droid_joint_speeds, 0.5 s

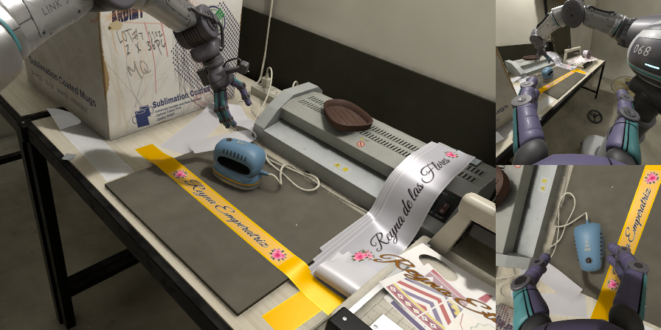R joints 110 18 -22 54 -21 -47 -164, 402 -460 158, -4 -51 -86, -90 39 -19, 64, tips 0 -38 96, 8 37 97, -8 37 97. L joints 126 37 22 99 39 -75 -45, 307 84 295, -26 -96 -7, -97 26 -2, 83, tips 0 50 96, 8 -49 97, -8 -49 97. Torso joints 331. Camera -348 -469 534, 83 -2 -55, 4 -99 10

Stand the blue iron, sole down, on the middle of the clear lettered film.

[-0.26, 0.04, 0.05, -0.10, 0.00, 0.14, 0.05, 0.33, 0.000, 0.010, 0.003, 0.000, -0.008, 0.003, 0.000, -0.008, 0.003, 0.00, 0.00, 0.00, 0.00, 0.00, 0.00, 0.00, 0.00, 0.000, 0.000, 0.000, 0.000, 0.000, 0.000, 0.000, 0.000, 0.000, 0.000]
